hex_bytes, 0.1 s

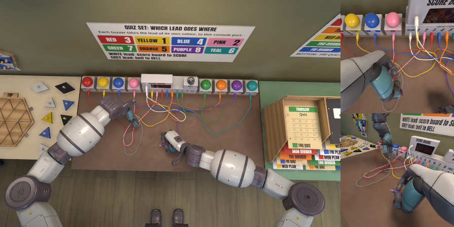R -25 1162 83, -40 90 -16, -34 1 94, 0, tips 25 44 133, 27 68 136, 9 56 78. L -184 1138 204, 44 74 -50, 34 -66 -67, 10, tips 24 -36 133, 26 -80 135, 9 -55 93. Base. Camera 1236, 1 98 22, 100 -1 0

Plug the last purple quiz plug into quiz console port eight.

7B67FD7CD7AB7FF898FFF800800800800800800800800800800800800800800800E87800800800800800800800800800800800800
